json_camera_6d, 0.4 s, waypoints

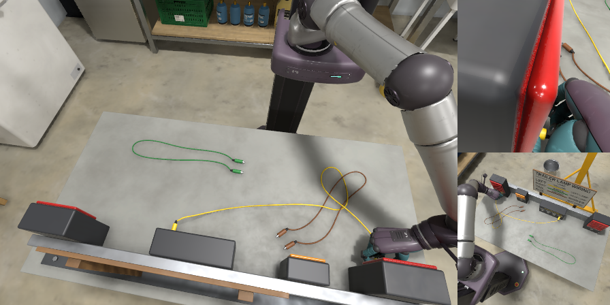R 396 306 664, -10 81 57, -96 -23 17, 1, tips 16 34 106, 19 56 108, 6 45 63, -10 43 56, -22 42 51. Base. Camera 772, -3 -49 -87
{"arm": {"position": [0.396, 0.306, 0.664], "rotation": [-0.272, 0.531, -0.802, -0.958, -0.232, 0.171], "gripper": 0.001, "thumb": [0.016, 0.034, 0.106], "index": [0.019, 0.056, 0.108], "middle": [0.006, 0.045, 0.063], "ring": [-0.010, 0.043, 0.056], "little": [-0.022, 0.042, 0.051]}, "base": [0.000, 0.000, 0.000]}

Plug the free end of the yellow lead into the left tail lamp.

{"arm": {"position": [0.396, 0.302, 0.666], "rotation": [-0.271, 0.534, -0.801, -0.958, -0.229, 0.171], "gripper": 0.000, "thumb": [0.021, 0.051, 0.097], "index": [0.023, 0.039, 0.097], "middle": [0.006, 0.045, 0.064], "ring": [-0.010, 0.043, 0.057], "little": [-0.021, 0.042, 0.051]}, "base": [0.000, 0.000, 0.000]}
